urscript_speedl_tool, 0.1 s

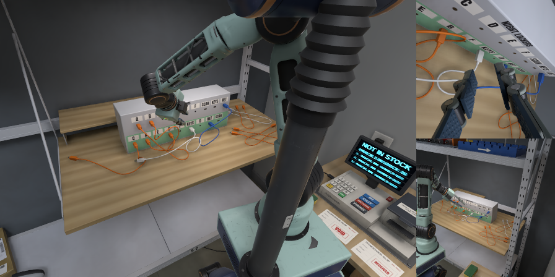R -81 422 774, 19 68 71, 20 -73 65, 30. Camera 583, 2 56 83, 100 -4 0

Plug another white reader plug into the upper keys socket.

speedl(in_tool([0.118, -0.140, -0.110, 1.13, 0.09, 0.11]), a=5)
rq_move(200)
